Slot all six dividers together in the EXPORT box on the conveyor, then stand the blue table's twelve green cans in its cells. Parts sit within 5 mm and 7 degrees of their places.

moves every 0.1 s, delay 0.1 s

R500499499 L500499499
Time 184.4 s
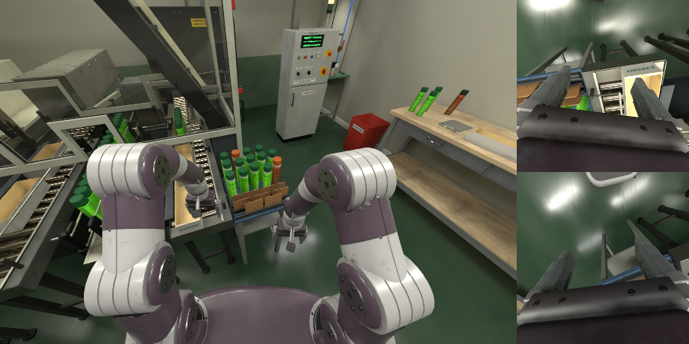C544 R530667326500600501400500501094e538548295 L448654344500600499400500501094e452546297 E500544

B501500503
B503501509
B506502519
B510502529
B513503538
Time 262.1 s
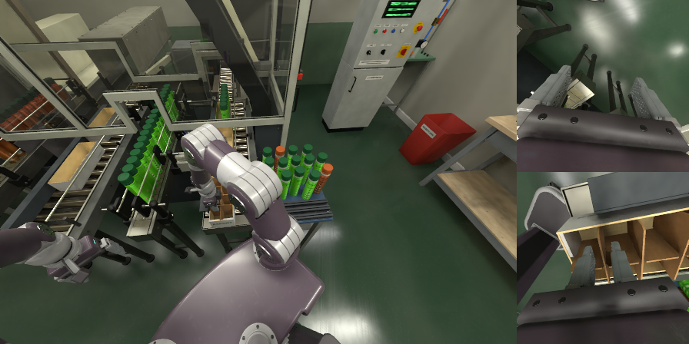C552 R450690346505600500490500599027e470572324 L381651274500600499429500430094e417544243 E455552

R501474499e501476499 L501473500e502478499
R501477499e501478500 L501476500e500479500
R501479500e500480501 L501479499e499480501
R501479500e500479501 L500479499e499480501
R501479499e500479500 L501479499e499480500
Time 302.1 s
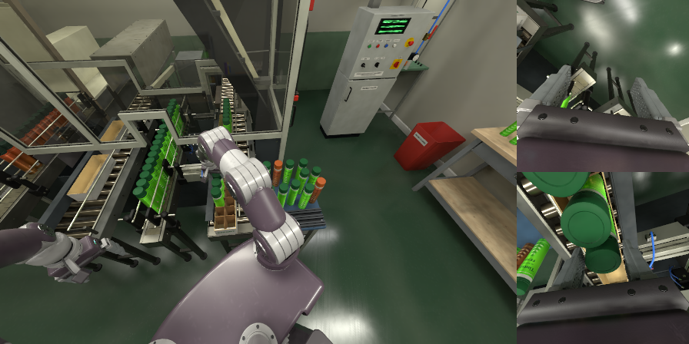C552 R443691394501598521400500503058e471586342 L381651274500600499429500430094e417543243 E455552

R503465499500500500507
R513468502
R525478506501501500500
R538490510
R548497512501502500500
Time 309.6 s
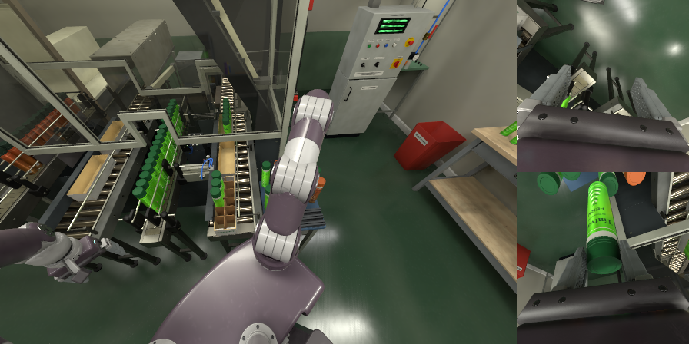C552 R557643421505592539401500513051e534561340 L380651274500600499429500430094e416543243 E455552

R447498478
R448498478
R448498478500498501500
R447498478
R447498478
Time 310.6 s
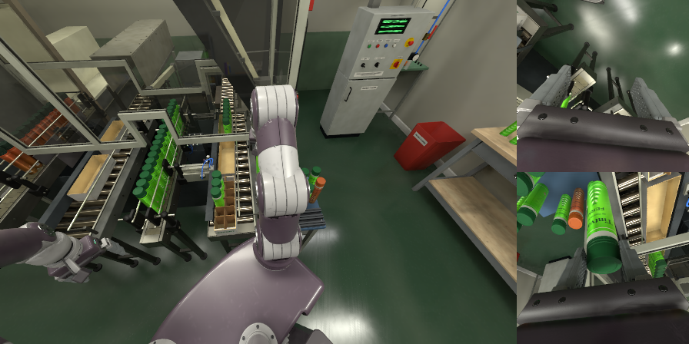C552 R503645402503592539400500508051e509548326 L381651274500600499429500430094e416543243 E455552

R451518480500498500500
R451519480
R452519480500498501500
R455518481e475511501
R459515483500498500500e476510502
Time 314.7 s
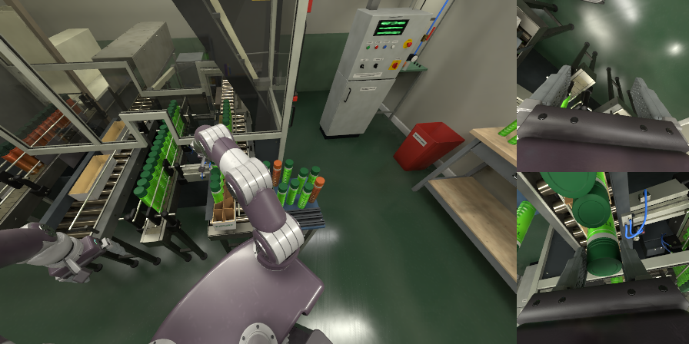C551 R440676411501590543400500503051e471582343 L380651275500600500429500430094e415543246 E455552

hold
R502505498499500501500
R502504498
R502504499
R502504499
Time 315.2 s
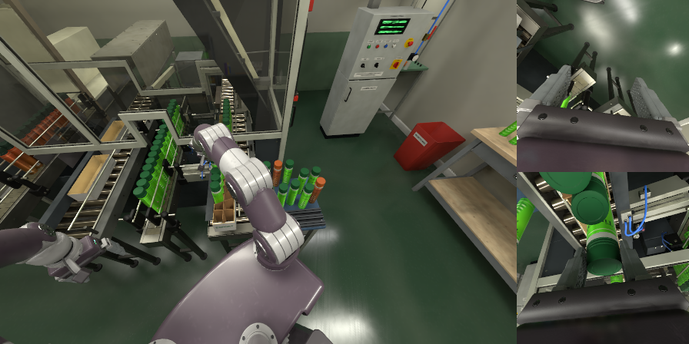C552 R440675411502590543400501503051e471582342 L381651274500600499429500430094e416543244 E455552

R502504500
R501503499
R502503499
R502502498
R502502498
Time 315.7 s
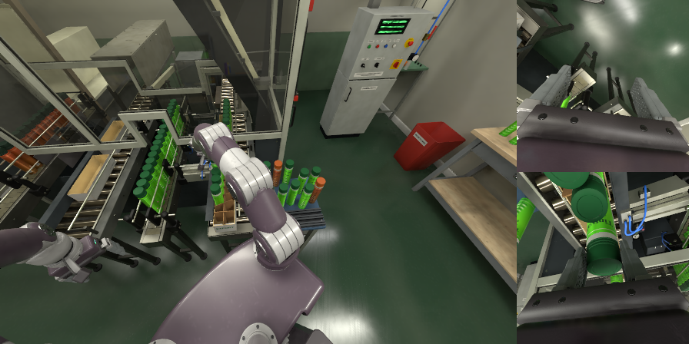C552 R440674411502590543400501503051e472581341 L381651274500600499429500430094e416543244 E455552

R502502498
hold
R502503499
hold
hold
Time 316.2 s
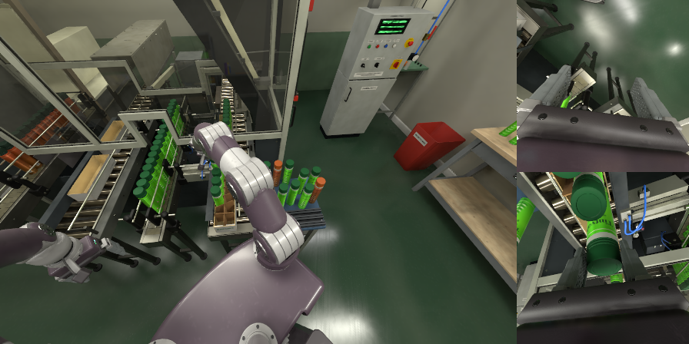C552 R440674410502590543400500503051e472580340 L381651274500600499429500430094e416543244 E455552

hold
R501501499
R501498499
R501496499
R502494499
R502491498
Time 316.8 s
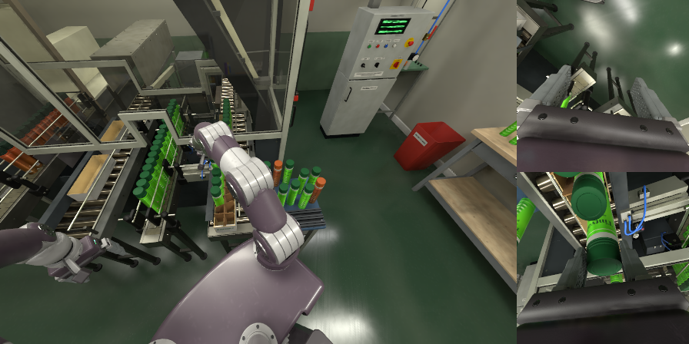C552 R441673410502591542400500503051e472580340 L381651274500600499429500430094e417543243 E455552

R501490498
R500491498
R500490499
R500485499
R501480499
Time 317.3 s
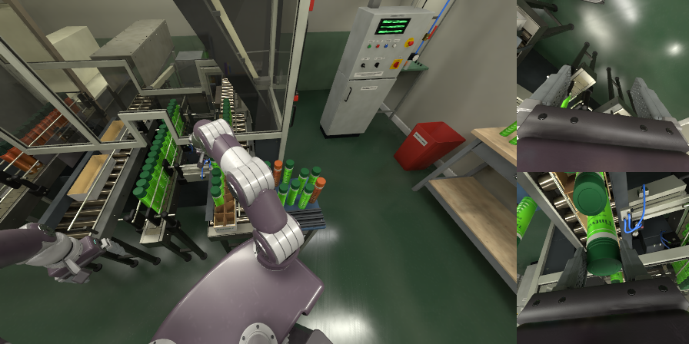C552 R441670410502591542400500503051e473577339 L381651274500600499429500430094e417543243 E455552

R501480499
R501483499
R501490499
hold
hold
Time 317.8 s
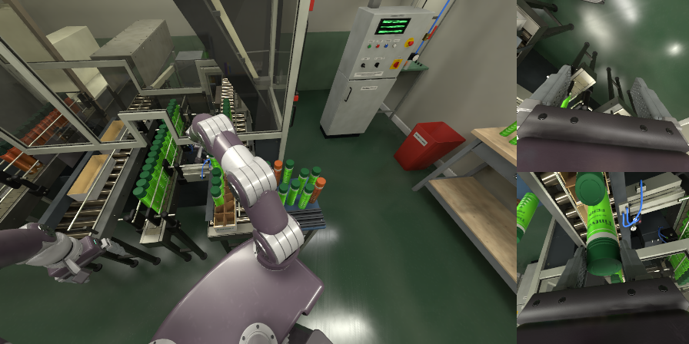C552 R441662410502591542400500503051e474573338 L381651274500600499429500430094e417543243 E455552

hold
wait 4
R501498499
hold
hold
hold
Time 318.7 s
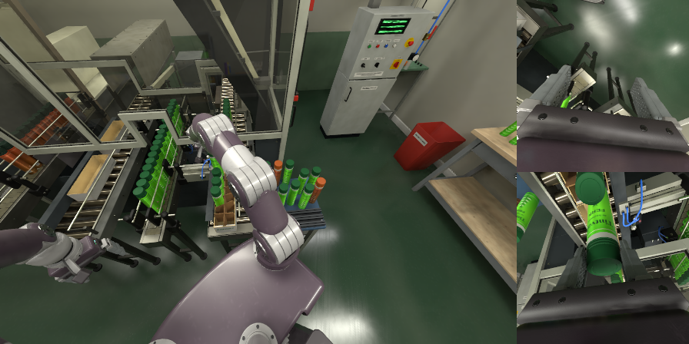C552 R441662410502591542400500503051e474573338 L381651274500600499429500430094e417543243 E455552

R499499502498500500500
R497501506497500500500
R496505508496500501500
R497508508496500501500
R499511504
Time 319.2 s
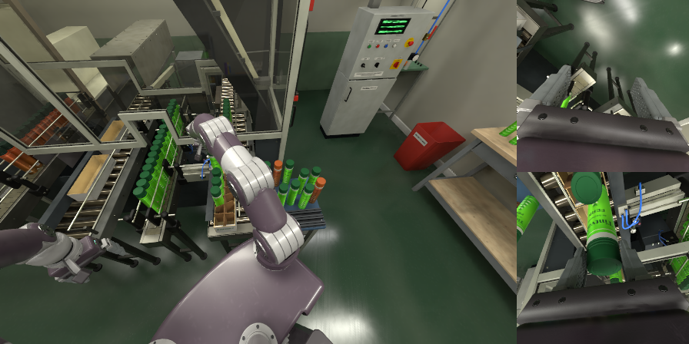C552 R440664413501593536400500503051e474576341 L381651274500600499429500430094e417543243 E455552

R501512500
R504509495
R507504493
R508501493
R507500494
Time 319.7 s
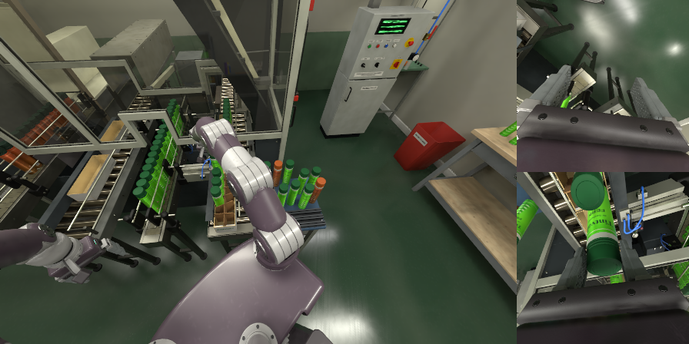C552 R441669413501593536400500503051e473580342 L381651274500600499429500430094e417543243 E455552

R504501495
R502503497499500499500
R501506498
R502508498
R502509498
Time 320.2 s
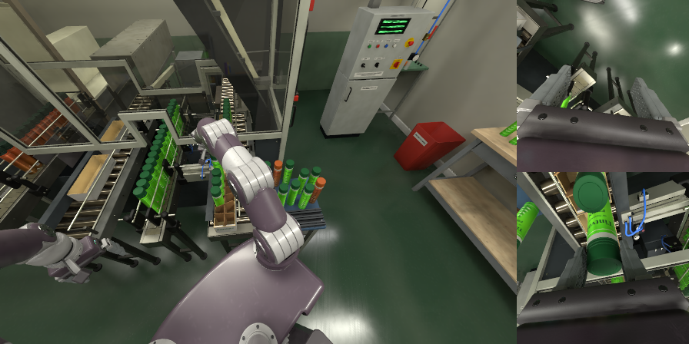C552 R442672412500593535400499503051e474579342 L381651274500600499429500430094e417543243 E455552

R502507498
R502504498
hold
hold
hold
R501504498
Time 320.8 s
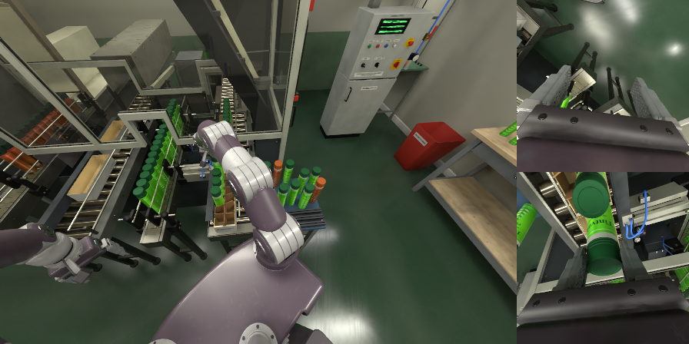C552 R442675412500593536400499503050e474582343 L381651274500600499429500430094e417543243 E455552

R501510498
R500518499
R500523499
R500527499
R500526499
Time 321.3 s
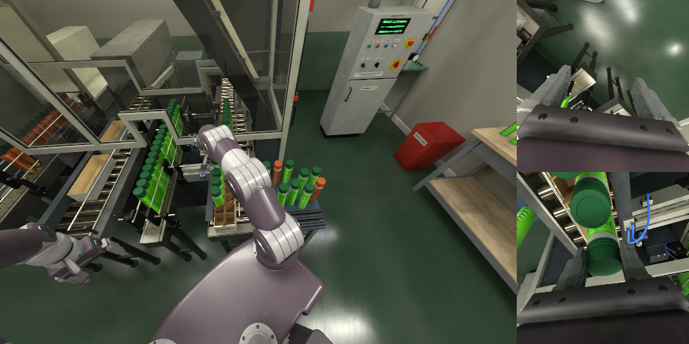C552 R442682412501594535400500503051e472587344 L381651274500600499429500430094e417543243 E455552

R500520499
R500513499
R500508498
R500505498
R501502498
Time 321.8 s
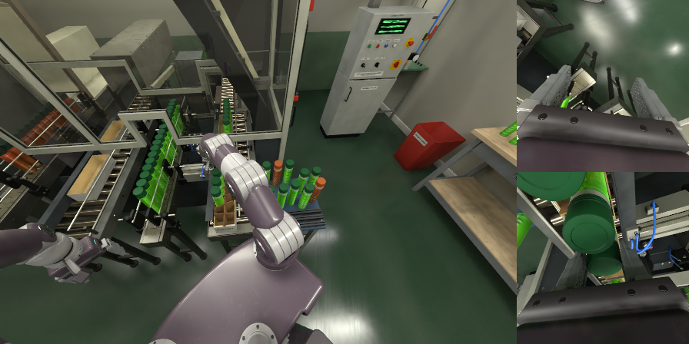C552 R442693412501594535400500503050e471596346 L381651274500600499429500430094e417543243 E455552

hold
R501502499
hold
R501499499
hold
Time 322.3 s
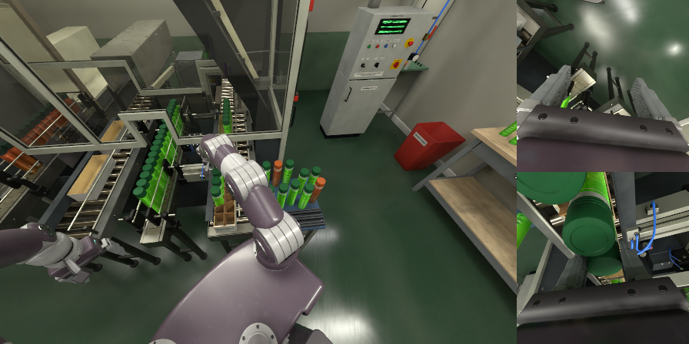C552 R441693412501594535400500503050e471596346 L381651274500600499429500430094e416543243 E455552

hold
hold
hold
R501498499
hold
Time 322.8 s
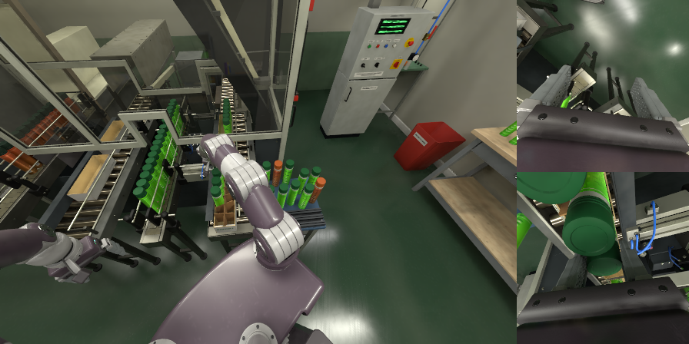C552 R441693412501594535400500503050e471596346 L381651274500600499429500430094e417543243 E455552

hold
hold
R500499498500500500510
R500499498500500500508
hold
